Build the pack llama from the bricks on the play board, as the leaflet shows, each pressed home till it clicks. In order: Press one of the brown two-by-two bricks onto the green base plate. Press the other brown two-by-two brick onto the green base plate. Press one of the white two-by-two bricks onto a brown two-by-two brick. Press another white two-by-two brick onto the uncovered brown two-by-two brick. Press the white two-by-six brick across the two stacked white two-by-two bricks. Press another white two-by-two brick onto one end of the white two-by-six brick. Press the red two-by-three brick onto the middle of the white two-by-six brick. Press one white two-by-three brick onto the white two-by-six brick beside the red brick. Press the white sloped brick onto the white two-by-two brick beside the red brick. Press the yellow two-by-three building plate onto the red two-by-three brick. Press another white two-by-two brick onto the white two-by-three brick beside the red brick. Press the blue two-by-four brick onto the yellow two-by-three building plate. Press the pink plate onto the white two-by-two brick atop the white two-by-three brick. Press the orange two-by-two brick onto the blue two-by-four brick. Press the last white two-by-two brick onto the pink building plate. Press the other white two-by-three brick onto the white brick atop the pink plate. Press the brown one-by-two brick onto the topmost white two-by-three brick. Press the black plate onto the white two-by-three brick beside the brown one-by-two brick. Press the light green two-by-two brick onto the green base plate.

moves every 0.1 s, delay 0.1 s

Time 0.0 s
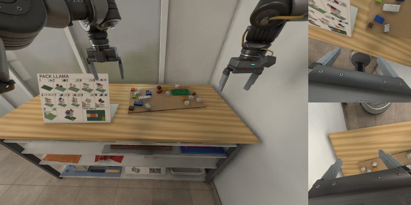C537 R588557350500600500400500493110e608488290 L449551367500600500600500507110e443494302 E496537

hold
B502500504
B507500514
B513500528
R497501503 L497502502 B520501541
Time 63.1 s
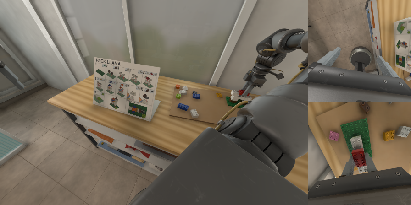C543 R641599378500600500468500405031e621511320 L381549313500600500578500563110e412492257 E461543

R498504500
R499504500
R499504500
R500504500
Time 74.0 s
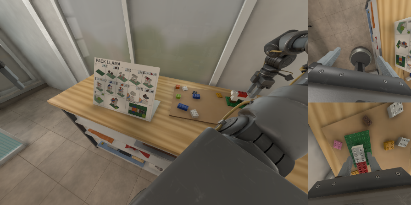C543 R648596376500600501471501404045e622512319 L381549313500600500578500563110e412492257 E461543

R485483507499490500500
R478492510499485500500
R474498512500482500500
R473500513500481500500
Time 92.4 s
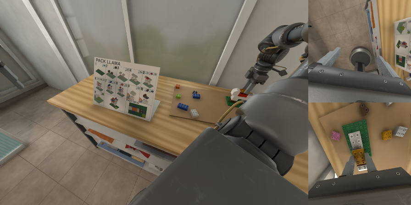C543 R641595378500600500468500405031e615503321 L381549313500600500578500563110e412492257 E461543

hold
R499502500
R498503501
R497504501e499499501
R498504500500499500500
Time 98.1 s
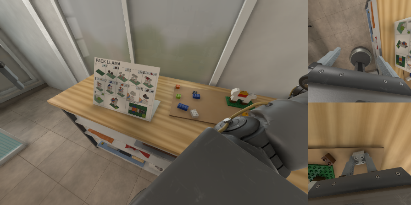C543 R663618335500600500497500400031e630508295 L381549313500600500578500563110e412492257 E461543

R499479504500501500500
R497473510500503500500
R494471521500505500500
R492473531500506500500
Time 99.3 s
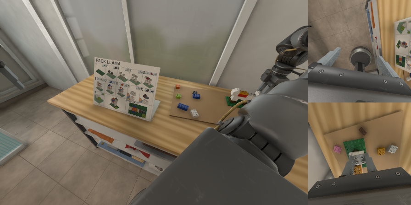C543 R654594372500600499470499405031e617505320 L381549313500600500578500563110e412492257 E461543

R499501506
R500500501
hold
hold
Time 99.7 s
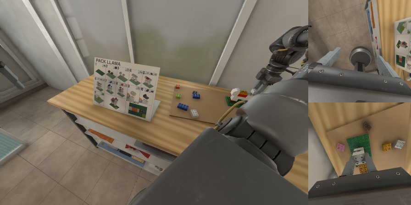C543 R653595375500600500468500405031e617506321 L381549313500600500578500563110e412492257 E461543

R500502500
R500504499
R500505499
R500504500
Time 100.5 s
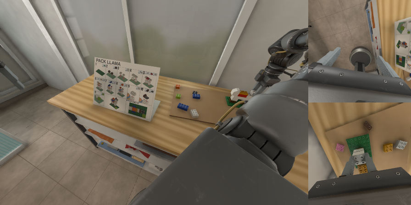C543 R654597375500600501468501405031e618507321 L381549313500600500578500563110e412492257 E461543

hold
hold
R500504500
R500501500499499500514
R500500500
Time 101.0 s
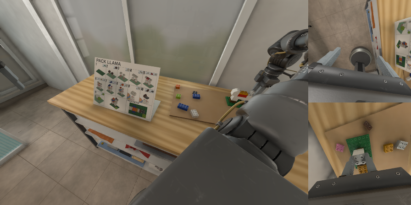C543 R653598375500600500468500405031e618508321 L381549313500600500578500563110e412492257 E461543

R500500500500500500500
hold
R499499499
R499493500
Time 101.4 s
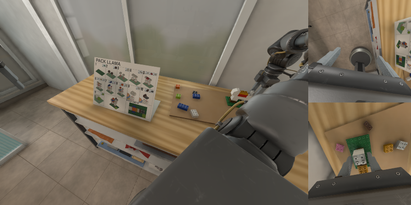C543 R653598374500600500468500405045e618507321 L381549313500600500578500563110e412492257 E461543

R499486500
R494479499500498500500
R487476499500495500503
R473482498500490500500
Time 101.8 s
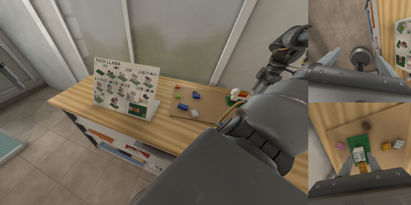C543 R651591374500600500471500404045e615502319 L381549313500600500578500563110e412492257 E461543

R460492497500485500506e489477488
R453498496500482500500
R449499496500481500504
R449500496500481501500
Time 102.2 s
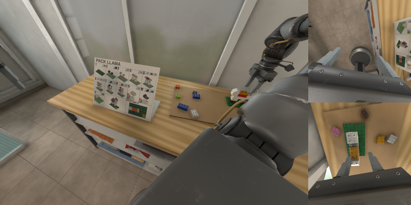C543 R634588373501600500493500400055e611493315 L381549313500600500578500563110e412492257 E461543

R449501496500481501500
R449505496500481501500
R450509497500482500506
R450512497500482500500
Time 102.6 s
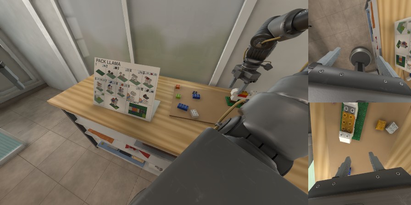C543 R612590372500600500522500402060e607489314 L381549313500600500578500563110e412492257 E461543

R450514496500481501503
R450514496500481501500e498507513
R449514496500481500503e498510516
R449514497500482500500e491507520
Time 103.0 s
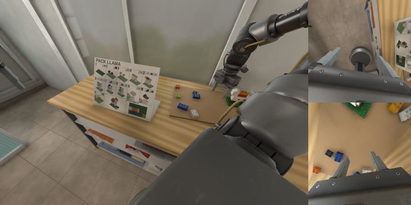C543 R590595370500600500548500413067e605491319 L381549313500600500578500563110e412492257 E461543

R449515496500482501503e484505524
R449514496500481501500
R449514496500481501503
R450514496500481500500
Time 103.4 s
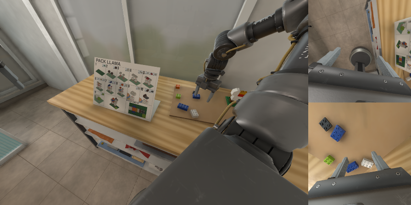C543 R567602369500600500571500430073e596493331 L381549313500600500578500563110e412492257 E461543

R454513497500483500500
R463510497500487501500
R475507498500491501500
R489502499500495501500e496505507
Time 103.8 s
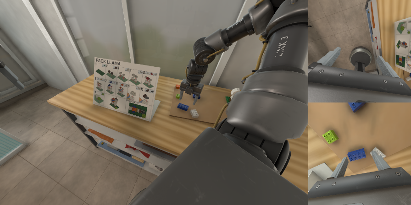C543 R549607367500600500585500448073e585494340 L381549313500600500578500563110e412492257 E461543

R497500500
hold
hold
R500508500
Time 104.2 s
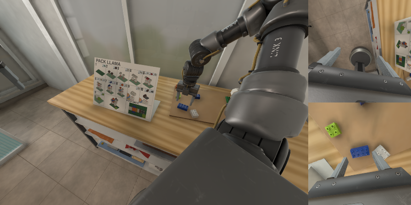C543 R547608367500600500587500450073e586495340 L381549313500600500578500563110e411492257 E461543

R500516500
R500522500
R500523500
R499517500
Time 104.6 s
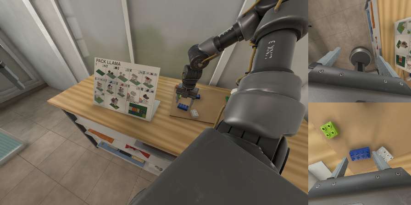C543 R547615367500600500587500450073e585501346 L381549313500600500578500563110e412492257 E461543

R499508500
R500502499
hold
hold
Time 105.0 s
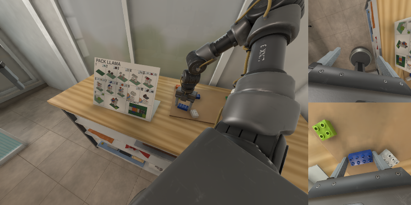C543 R547618367500600500587500450073e585502347 L381550313500600500578500563110e412492257 E461543

R500500500500500500460
R500500500500500500460
R500500500500500500460
R500500500500500500460
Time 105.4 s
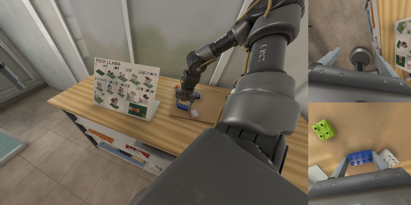C543 R547619367500600500587500450063e585502347 L381550313500600500578500563110e412492257 E461543

R500499500500500500490
R500493500500500500490
R501486500500500500490
R507479500500503500500
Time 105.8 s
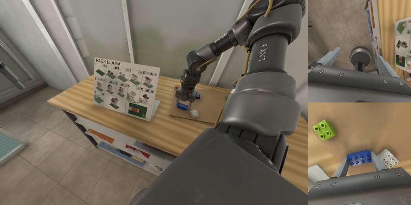C543 R548616367499600500587500450063e585501345 L381550313500600500578500563110e412492257 E461543

R514474501500506500500
R526476503500511499500
R537480505500516499500
R542483506500518500500e526494474
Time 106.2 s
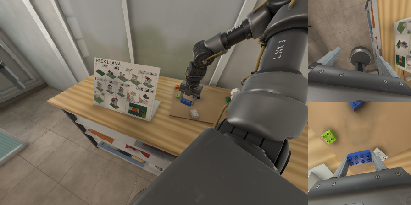C543 R558606369500600500578500437063e595496336 L381550313500600500578500563110e412492257 E461543

R543484506500518500500e522494474
R544483505500519499500e519495475
R544483505500519499500e516495477
R544483506500519500500
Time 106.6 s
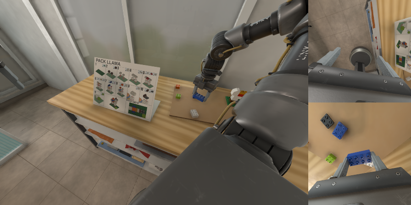C543 R577598371500600500557501418063e604494324 L381549313500600500578500563110e412492257 E461543

R543484506500519500500
R543484506500519499500
R544484506500519499500
R543485506500518499500
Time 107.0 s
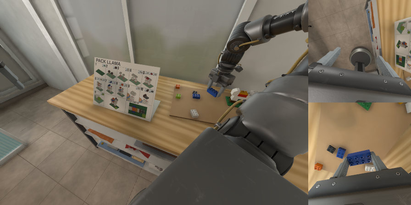C543 R594592373500600500534501406063e608493317 L381549313500600500578500563110e412492257 E461543

R543487506500518499500
R543492506500519500500
R544496506500519500500
R544499506500519499500
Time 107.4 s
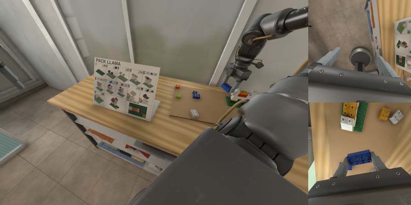C543 R613587376499600500506500400063e611494315 L381549313500600500578500563110e412492257 E461543

R543500506500519499500
R542500505500518500500
R539502505500516500500
R530507504500513499500
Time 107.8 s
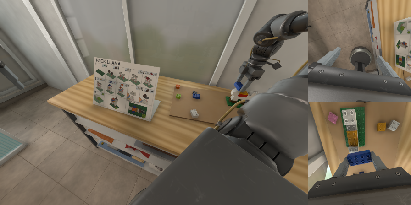C543 R632587378499600500478500402063e614499319 L381549313500600500578500563110e412492257 E461543

R519512502500509499500
R509512501
R502510500
R499505500
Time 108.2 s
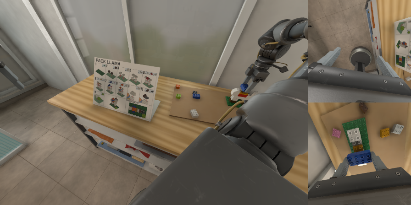C543 R639592379500600500468500405063e616504321 L381549313500600500578500563110e412492257 E461543

hold
hold
hold
R499502500
R498504501
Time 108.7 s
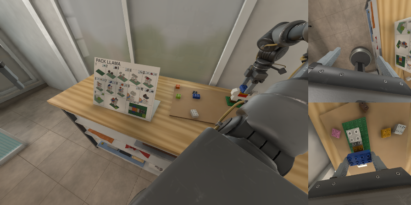C543 R639593379500600500468500405063e616504321 L381549313500600500578500563110e412492257 E461543

R498505501
R499504500
R500505500
R500505500
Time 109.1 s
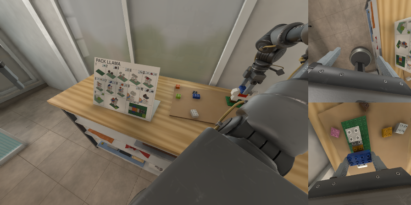C543 R638595380500600500468500405063e616505321 L381549313500600500578500563110e412492257 E461543

R500507499
R500509499
R500508500
hold
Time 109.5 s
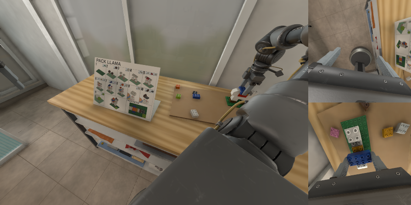C543 R639596380500600501468501405063e617506322 L381549313500600500578500563110e412492257 E461543

hold
R500503500
R500501500499500500514
R500500500
R500500500500500500500
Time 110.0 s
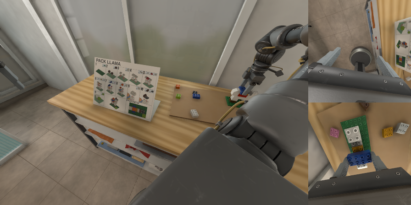C543 R638596380500600500468500405074e616506322 L381549313500600500578500563110e412492257 E461543

hold
R500498499
R500493499
R500486500500500500497
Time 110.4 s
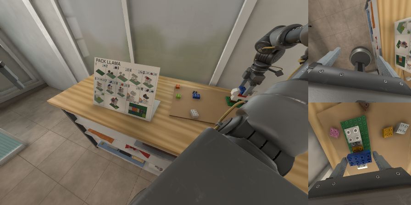C543 R638596379500600500468500405077e616505321 L381549313500600500578500563110e412492257 E461543

R503479502500502500500
R507477505500505500489
R516484509500511500500
R524492514500516500490
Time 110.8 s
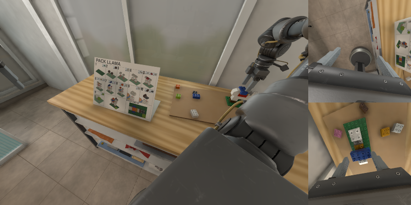C543 R641587381500600500463500407065e613503324 L381549313500600500578500563110e412492257 E461543

R528499517500518500500
R529504518500518500493
R526514517500517500500
R525524515500517500493
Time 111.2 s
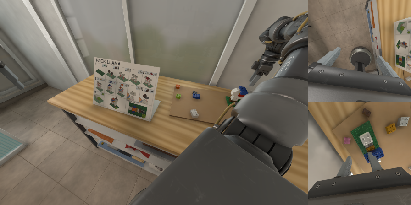C543 R653587388500600500440500420048e609515337 L381549313500600500578500563110e412492257 E461543

R523536514500515500500
R521543512501513499497
R516537509501510499500
R511524506501507500500
